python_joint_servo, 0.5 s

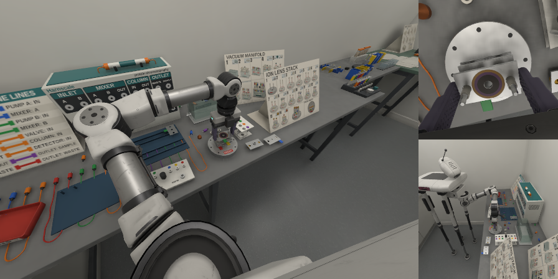R joints -31 105 84 109 74 91 -87, 659 -198 83, 0 0 -100, 15 -99 0, 75. Torso joints 613. Base. Camera 248 -21 506, 67 -18 -71, -26 -96 0
arm.servo_j([-0.542, 1.836, 1.461, 1.899, 1.287, 1.583, -1.525])
arm.gripper.move(0.075)
torso.move(0.613)
base.move(0.000, 0.000, 0.000)

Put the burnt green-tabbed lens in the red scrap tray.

arm.servo_j([-0.541, 1.885, 1.396, 1.857, 1.222, 1.639, -1.507])
arm.gripper.move(0.065)
